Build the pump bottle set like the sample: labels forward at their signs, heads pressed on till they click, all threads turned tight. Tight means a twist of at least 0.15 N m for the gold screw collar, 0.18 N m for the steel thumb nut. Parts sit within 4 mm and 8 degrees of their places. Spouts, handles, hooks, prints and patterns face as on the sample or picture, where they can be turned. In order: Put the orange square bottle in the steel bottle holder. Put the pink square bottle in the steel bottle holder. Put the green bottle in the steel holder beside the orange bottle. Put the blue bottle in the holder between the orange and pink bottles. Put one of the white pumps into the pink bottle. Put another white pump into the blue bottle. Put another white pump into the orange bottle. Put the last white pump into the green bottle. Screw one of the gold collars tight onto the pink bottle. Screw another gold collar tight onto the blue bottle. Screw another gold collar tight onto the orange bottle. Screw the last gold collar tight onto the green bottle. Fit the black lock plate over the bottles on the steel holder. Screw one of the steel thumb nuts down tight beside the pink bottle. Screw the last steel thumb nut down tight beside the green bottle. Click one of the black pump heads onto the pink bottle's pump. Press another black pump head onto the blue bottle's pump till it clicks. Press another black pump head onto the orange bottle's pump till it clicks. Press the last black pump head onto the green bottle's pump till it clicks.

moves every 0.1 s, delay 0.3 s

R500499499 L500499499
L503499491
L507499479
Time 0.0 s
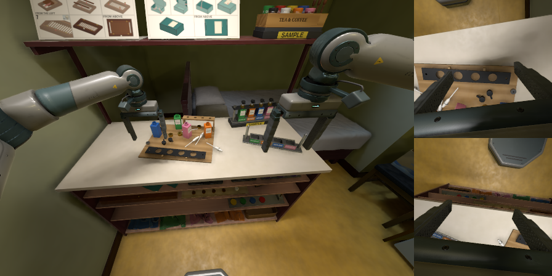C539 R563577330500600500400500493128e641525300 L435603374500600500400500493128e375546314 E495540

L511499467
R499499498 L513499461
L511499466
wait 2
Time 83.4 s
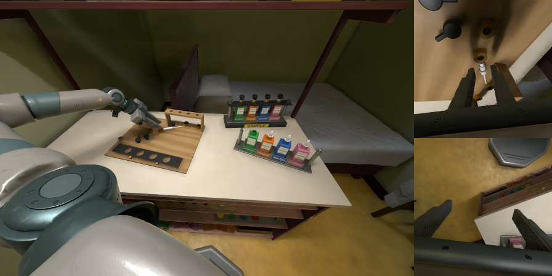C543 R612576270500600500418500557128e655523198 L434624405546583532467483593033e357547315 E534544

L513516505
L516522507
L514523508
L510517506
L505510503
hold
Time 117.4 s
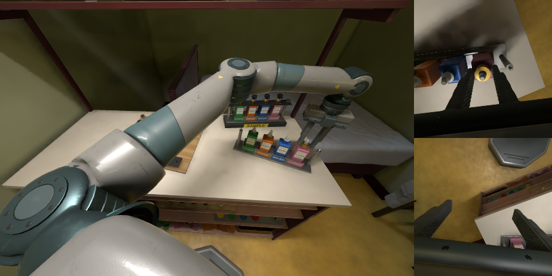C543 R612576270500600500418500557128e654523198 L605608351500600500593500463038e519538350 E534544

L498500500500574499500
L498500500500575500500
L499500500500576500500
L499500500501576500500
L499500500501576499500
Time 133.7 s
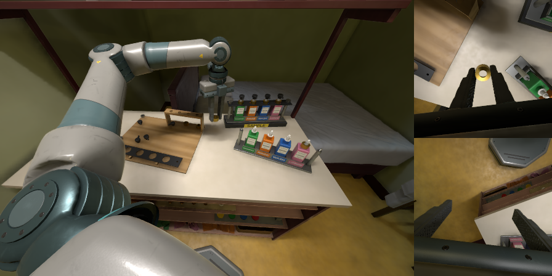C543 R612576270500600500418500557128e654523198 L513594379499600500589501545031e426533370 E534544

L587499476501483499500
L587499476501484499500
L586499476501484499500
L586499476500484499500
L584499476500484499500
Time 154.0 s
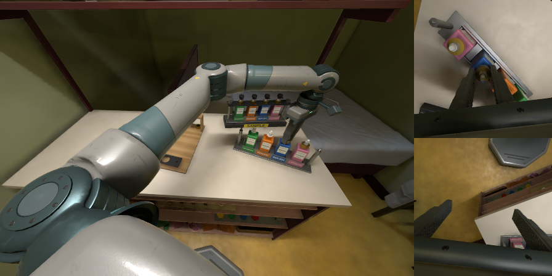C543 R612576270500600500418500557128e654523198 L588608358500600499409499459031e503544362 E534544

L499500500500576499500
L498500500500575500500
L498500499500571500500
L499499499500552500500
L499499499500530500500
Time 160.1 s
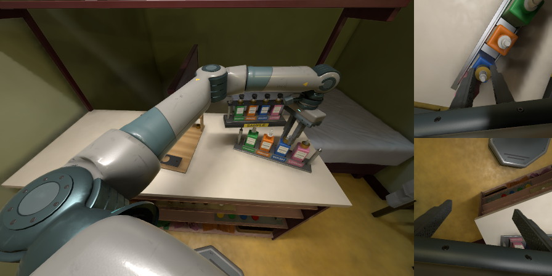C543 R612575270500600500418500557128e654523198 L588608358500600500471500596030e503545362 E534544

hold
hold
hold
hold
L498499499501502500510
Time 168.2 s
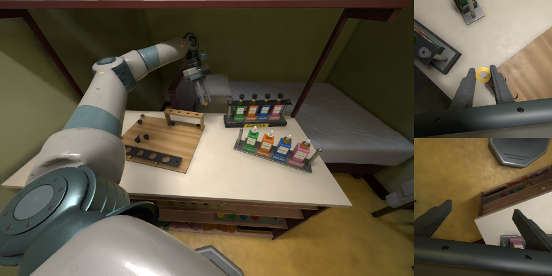C543 R612575270500600500418500557128e654523197 L503593412529592475435500424031e423542370 E534544

L577499449499461498500
L576500449500461498500
L576499450500461498500
L575499450500460498500
L574499451500460499500e576477505
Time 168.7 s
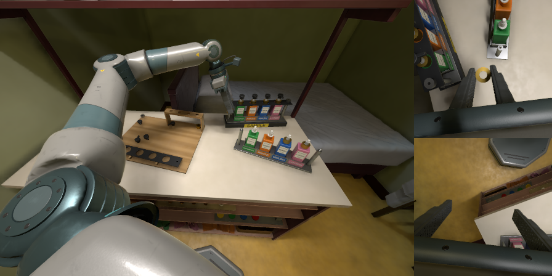C543 R612575270500600500418500557128e654523197 L533593393539592494485500401031e425540371 E534544

L573499451500460499500e587474500
L568500454500462499500e591475494
L550504465500470499500
L531507478500480499500
L513507490500489499500
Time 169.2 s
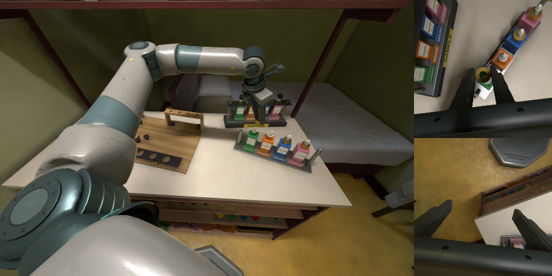C543 R612576270500600500418500557128e654523198 L563593373537592516538500408031e450533373 E534544

hold
hold
hold
hold
hold
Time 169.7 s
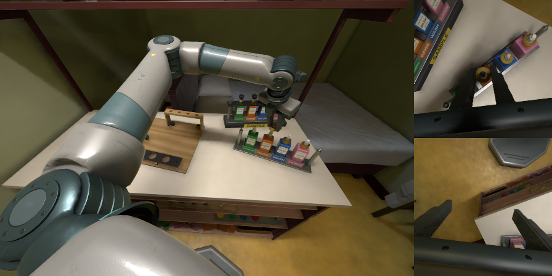C543 R612576270500600500418500557128e654523198 L573596366533591524559500419031e469529371 E534544

hold
L498499500
L497499500
hold
L498499500
hold
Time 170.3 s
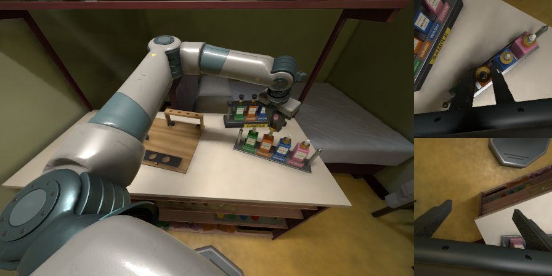C543 R612576270500600500418500557128e654523198 L574596366533591524559500419031e469529371 E534544

hold
L499510500
L499519500
L498522500
L499517500
L498510499
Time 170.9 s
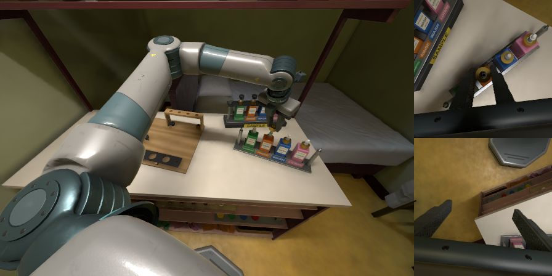C543 R612576270500600500418500557128e654523198 L573596366533591524559500419031e469529371 E534544

hold
hold
hold
L499500500
L499501500
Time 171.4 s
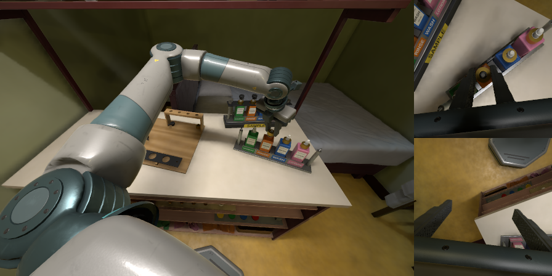C543 R612576270500600500418500557128e654523197 L573603366533591524559500419031e469533372 E534544

L499502500
L499503499
L498503499
hold
L498502499
L498502499
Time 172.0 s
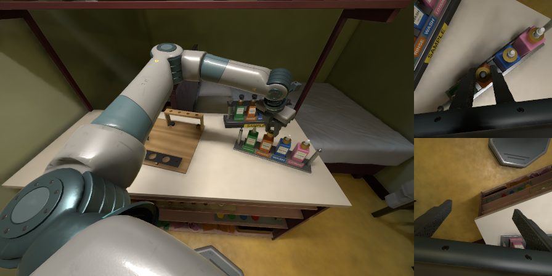C543 R612576270500600500418500557128e654523198 L573604367533591524559500419031e469534372 E534544

L498503499
L498504499
hold
hold
L499501500
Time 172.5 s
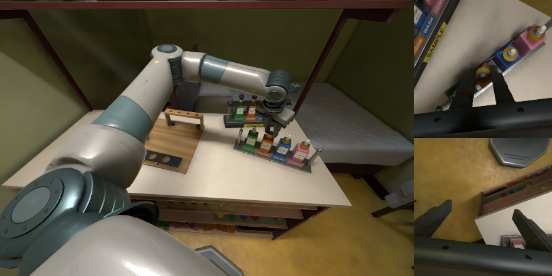C543 R612576270500600500418500557128e654523198 L573605366533591524559500419031e469534372 E534544

hold
hold
L499501500500500500510
L499501500500500500508
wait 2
L498499499497500505500
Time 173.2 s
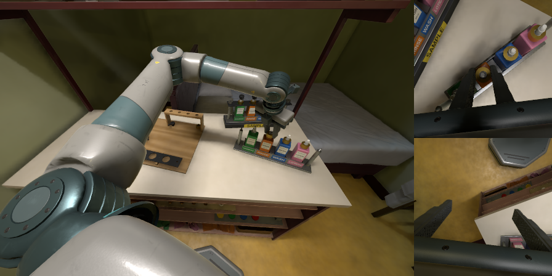C543 R612576270500600500418500557128e654523198 L573606366533591524559500419031e469535372 E534544

L496500498490500514500
L496500497484500522500
L495501496480500527500
L496500495481500524500
hold
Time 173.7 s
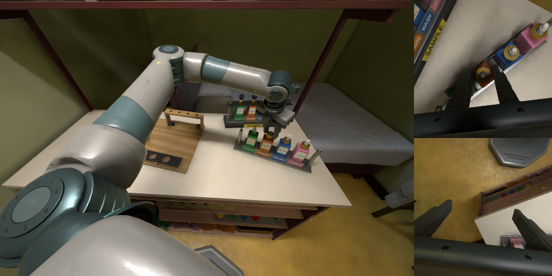C543 R612576270500600500418500557128e654523198 L573606366528594521559501419039e472534372 E534544

L497498497494500507500
hold
hold
hold
L499499500500479500500
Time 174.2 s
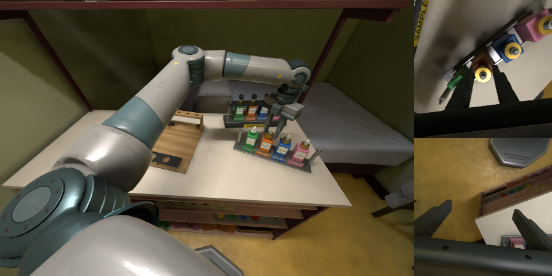C543 R612576270500600500418500557128e653523197 L571607365501600500559500419039e485534368 E534544

L499499500500459500500e504495498
L499499500500442500500
L499499499500436500500
L499499499500434500500
L498499500500440500500
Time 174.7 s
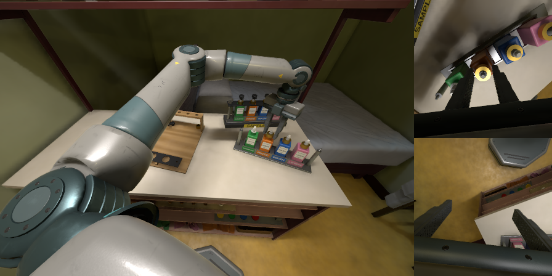C543 R612576270500600500418500557128e654523197 L571607365500600500572500430039e486534368 E534544

L498499500500476500500
L499499500500519500481
L499499499500552500500e502505500
L499499500500568500500
L498500500500573500500
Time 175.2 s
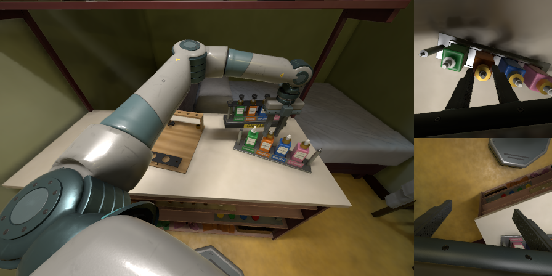C543 R612576270500600500418500557128e654523197 L571607365500600500600500502039e486531367 E534544

L498500500500575500500
L498500500500575500500
L498500499500575500500
L499500499500576500500
L499500499500576500500
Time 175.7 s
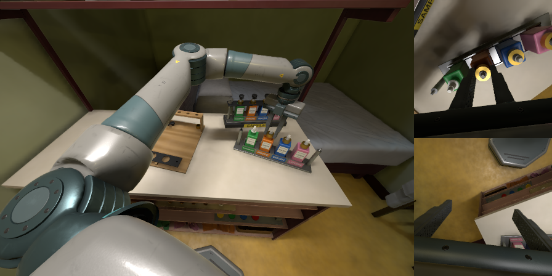C543 R612576270500600500418500557128e654523197 L572606365500600500568500427031e486533367 E534544

L499500500500576500500e504505500
L499500500500575500500
L499500500500575500500
L499500499500575500500
L499500500500576500500
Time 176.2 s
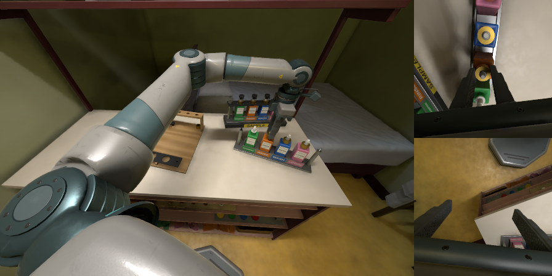C543 R612576270500600500418500557128e654523197 L572607365500600500471500404031e486537368 E534544

L499500500500576500500
L499500500500576500500
L499500499500575500500
L499500499500575500500
L499500499500575500500
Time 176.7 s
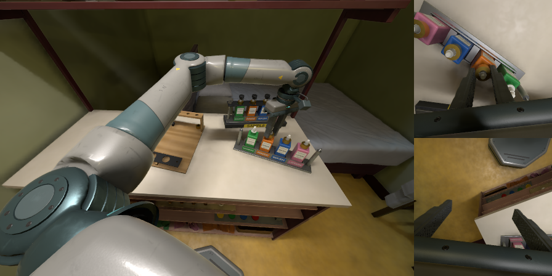C543 R612576270500600500418500557128e654523197 L572607365500600500403500477031e486539368 E534544

L499500500500576500500
L499500500500572500500e501504500
L499500500500553500500
hold
hold
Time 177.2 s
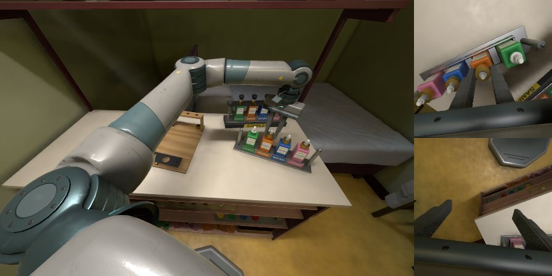C543 R612576270500600500418500557128e654523197 L572607365500600500431500572031e487542369 E534544

hold
hold
hold
L499500500500477499510
L499499500500454499508
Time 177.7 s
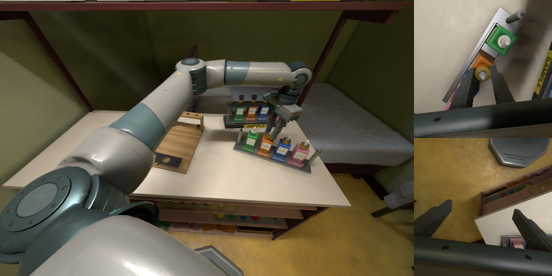C543 R612577270500600500418500557128e654524198 L572608365499600500470500595031e487543369 E534544

L498499500500435499500
L498499499500428500500
L498499499500426500500e503493498
L499499499500425500500
L499499500500425500500
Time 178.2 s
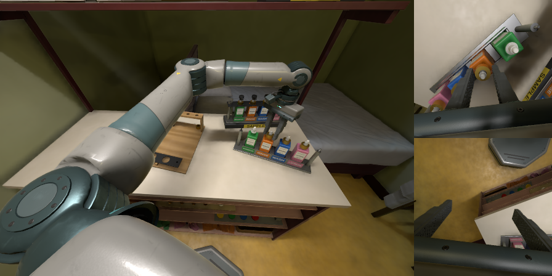C543 R612577270500600500418500557128e654524197 L572608365500600500437500578039e486543369 E534544

L499498500500425500500
L498499500500425500500
L498499499500425499500
L499499499500425499500
L499498500500425499500
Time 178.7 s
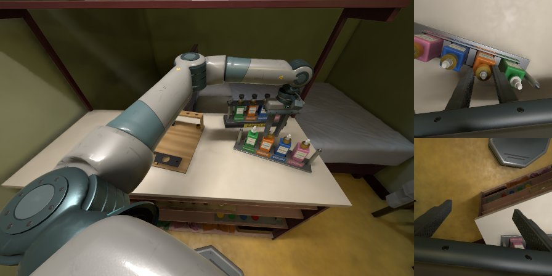C543 R612575270500600500418500557128e654523197 L572607365500600500401500486039e487539368 E534544

L499499500500425500500
L499499500500425500500e503492498
L498499500500425500500
L498499499500424500500
L498499499500424500500
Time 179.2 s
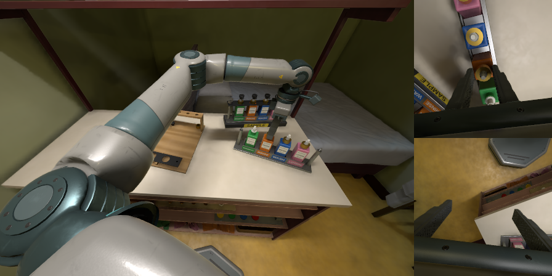C543 R612575270500600500418500557128e654523198 L572607365500600500462500408039e486537368 E534544

L499499500500425500500
L499498500500425500500
L499499500500425500500
L499499499500425500500
L499499499501432500500
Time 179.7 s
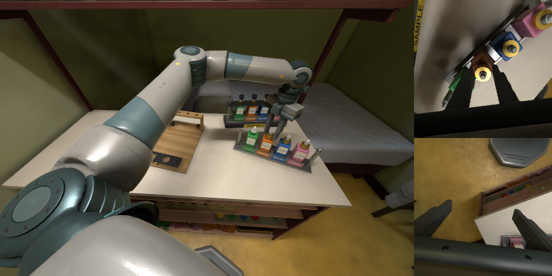C543 R612576270500600500418500557128e654523197 L572607365500600500561500420039e487534367 E534544

L498499500501471500500e502495498
L498499500500516500481
L498499500500551500500
L498500499500567500500
L498500499500573500500
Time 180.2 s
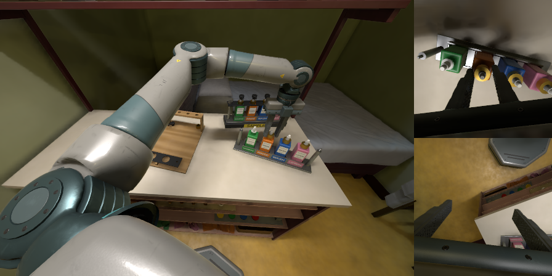C543 R612576270500600500418500557128e654523197 L572607365500600500600500500039e487532367 E534544

L498500500500575500500
L498500500500575500500
L498500500500575500500
L498500500500575500500e502508501
L499500500500575500500
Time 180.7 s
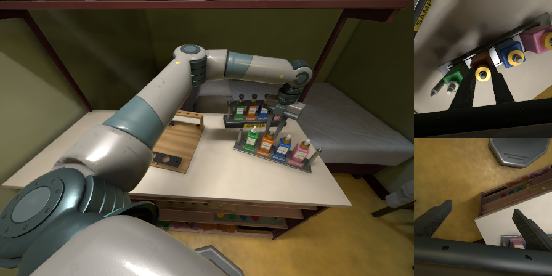C543 R612576270500600500418500557128e654523198 L572607365500600500567500426030e487534367 E534544

L499500500500576500500
L499500500501576500500
L499500500501576500500
L499500500501575499500
L499500500501575499500
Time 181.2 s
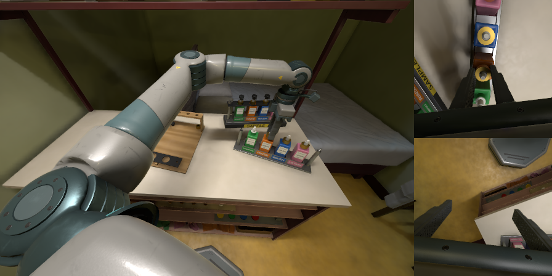C543 R612576270500600500418500557128e654523198 L572608365500600499470499405030e487538368 E534544

L499500500500575499500e501504500
L499500500500576499500
L499500500500576499500
L499500500500576499500
L499500500500575499500
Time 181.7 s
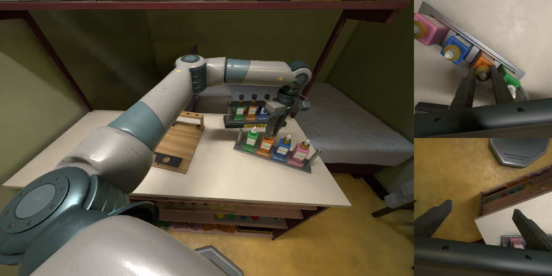C543 R612576270500600500418500557128e654523198 L572608365499600500403499478030e487540368 E534544

L499500500500575499500
L499500499500572500500
L499500499500553500500
hold
hold
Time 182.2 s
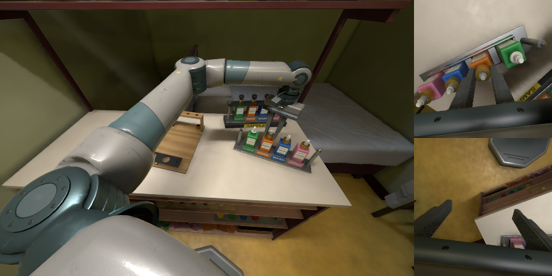C543 R612576270500600500418500557128e654523197 L572608365500600500432500573030e487542369 E534544

hold
hold
hold
L499499499500477499510
L499499499500454499508e501496499
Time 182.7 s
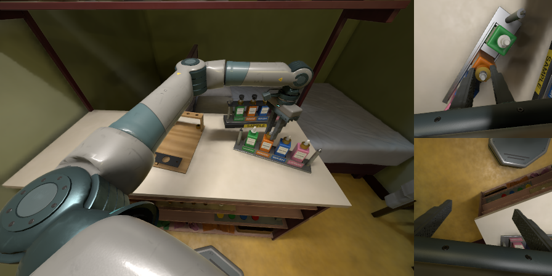C543 R612576270500600500418500557128e654523197 L572608365499600501471499596030e487543369 E534544

L499499500500435499500
L498499500500428499500
L498499500499426499500
L498499500499425499500
L499498500500425500500
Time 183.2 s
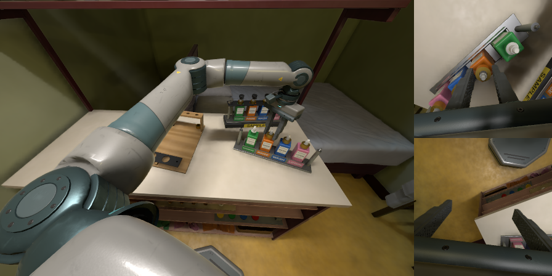C543 R612576270500600500418500557128e654523197 L572607365500600501438499578038e487541368 E534544

L499499500500425500500
L499499499500425500500e502495499
L499499499500425500500
L498499500500424500500
L499499500500424500500
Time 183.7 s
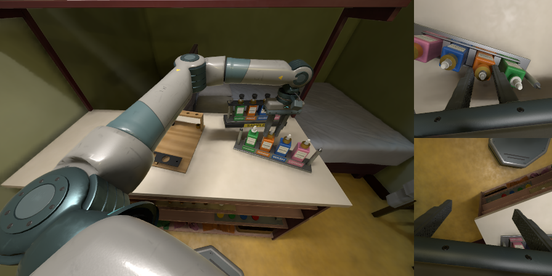C543 R612575270500600500418500557128e654523197 L572607365500600500401500487038e487540368 E534544

L499499500500425499500
L499499500500425499500e503492498
L498499500500425500500
L498498500500425500500
L499498499500425500500
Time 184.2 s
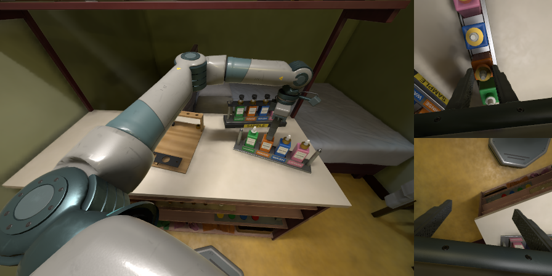C543 R612576270500600500418500557128e654523197 L572608365500600500461500408038e487538368 E534544

L499499500501424500500
L499499500501424500500
L499499500500424500500
L499499499500425499500
L499499499500433499500
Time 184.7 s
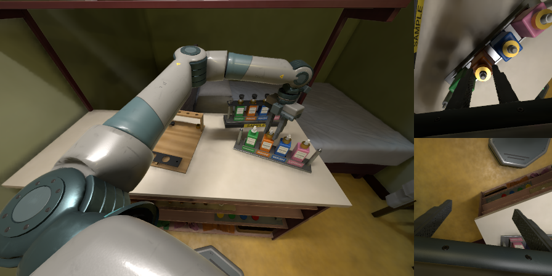C543 R612575270500600500418500557128e654523197 L572607366500600500560500420038e487534367 E534544

L498499500500471500500
L498499500500515500481
L498499500500550500500e501506501
L498500499500567500500
L498500499500573500500
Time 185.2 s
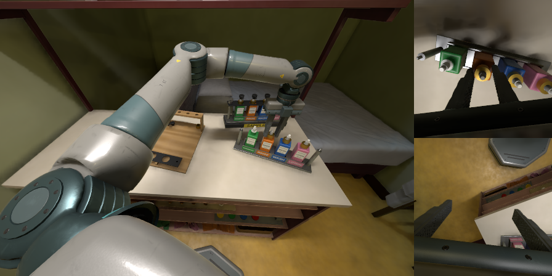C543 R612575270500600500418500557128e654523198 L572607365500600500600500499038e487532367 E534544

L499500499500575500500
L499500500500575500500
L498500500500575500500
L498500500500575500500
L498500500500575499500e500506501
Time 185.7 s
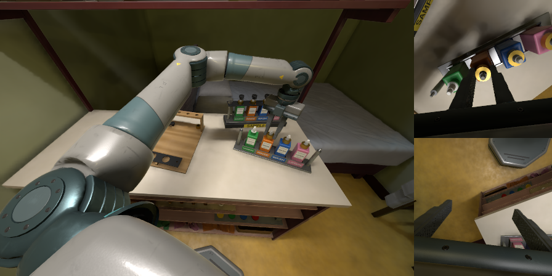C543 R612576270500600500418500557128e654523198 L572608365500600500567500426031e487535368 E534544

L498500500500576499500
L499500500500576499500
L499500500501576500500
L499500500501575500500
L499500500501575499500
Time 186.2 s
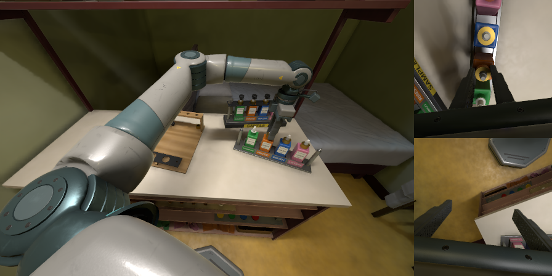C543 R612576270500600500418500557128e654523198 L572608365500600499470499404031e487538368 E534544

L499500500500575499500
L499500500500575499500
L499500500500575499500
L499500500500575500500e500505500
L499500499500576500500
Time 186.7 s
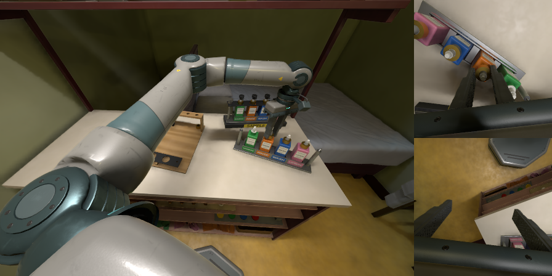C543 R612576270500600500418500557128e654523198 L572608365500600500403500477031e487540368 E534544

L499500499500576500500
L499500499500572500500
L499500499500552500500
L498500499500530500500
hold
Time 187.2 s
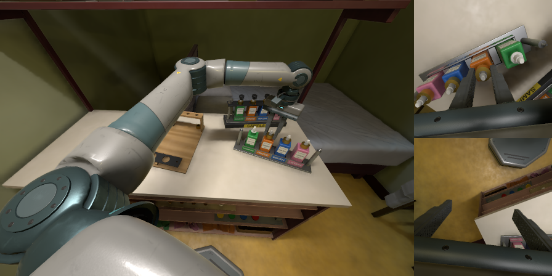C543 R612576270500600500418500557128e654523198 L572608365500600500431500573031e487542369 E534544

hold
hold
L499500500499500500500
hold
hold
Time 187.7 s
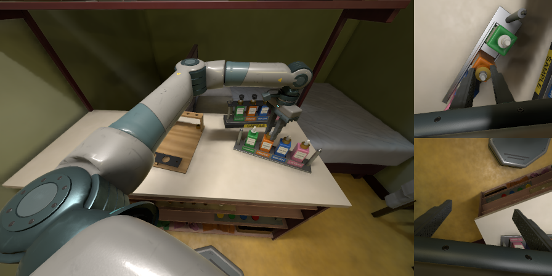C543 R612576270500600500418500557128e654523197 L572608365500600501471499596031e487543369 E534544

hold
L499500499500477500510
L499500499500454499508e502495499
L499499499500435499500
L498498500500428499500
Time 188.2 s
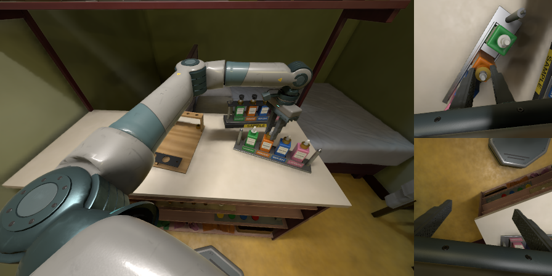C543 R612576270500600500418500557128e654523198 L572608366500600500471500596031e487543369 E534544

L498498500500425500500
L498499500500425500500
L499499500500425500500
L499499500500425499500
L499499500500425499500
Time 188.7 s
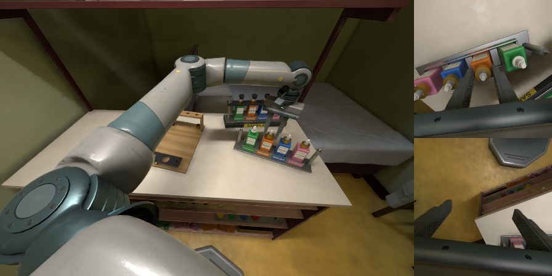C543 R612575270500600500418500557128e654523198 L572608365500600500412500547039e486541369 E534544

L499499500500424499500
L499499500500424500500
L499499499500424500500e503492498
L499499499500425500500
L499499499500425499500
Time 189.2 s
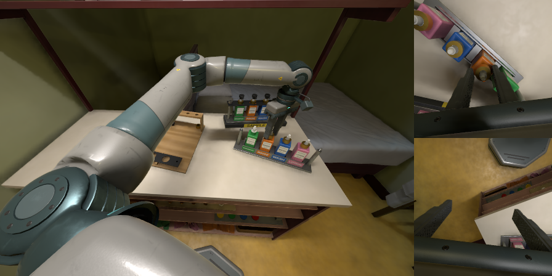C543 R612575270500600500418500557128e654523197 L572608366500600500415500448039e487539368 E534544

L498499500500425499500
L498498500500425499500
L498499500500425500500
L499499500500425500500
L499499500500424500500
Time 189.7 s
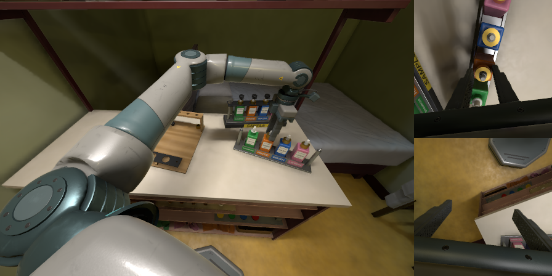C543 R612576270500600500418500557128e654523198 L572608365500600500502500400039e487537368 E534544

L499499500500432500500
L499499500500471500500e503495498
L498499499500516500481
L498499499500551500500
L498499499500567500500
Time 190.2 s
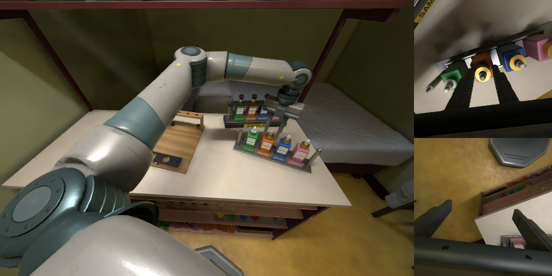C543 R612576270500600500418500557128e654523197 L572608366500600500587500451039e487535367 E534544

L499500499500573500500
L499500500500574500500
L498500500500575500500
L498500500500575500500
L498500500500575499500
